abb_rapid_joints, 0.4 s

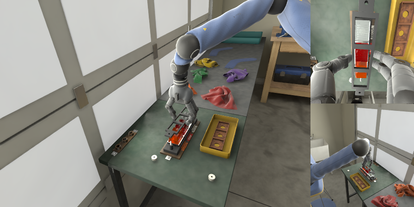R joints 130 29 -125 106 -68 30 -22, 743 -153 921, -1 -1 -100, -100 -7 1, 53, tips 0 -38 176, 15 37 178, -15 37 178. Torso joints 476. Base. Camera 373 521 1465, 52 -68 -51, -82 -57 -9
MoveAbsJ [130.2,28.5,-124.6,106.2,-68.3,29.7,-21.6], vmax, fine, tool0;
g_MoveTo 52.6;
Set_thumb [0.0,-38.0,176.3];
Set_index [15.2,37.3,177.9];
Set_middle [-15.2,37.0,177.9];
Set_torso [475.8];
Set_base [0.0,0.0,0.0];

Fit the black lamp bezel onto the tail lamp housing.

MoveAbsJ [129.1,28.6,-125.5,106.6,-67.1,28.1,-23.5], vmax, fine, tool0;
g_MoveTo 38.0;
Set_thumb [0.0,-23.0,172.7];
Set_index [15.2,25.6,175.0];
Set_middle [-15.2,25.4,175.2];
Set_torso [476.9];
Set_base [0.1,0.0,0.0];
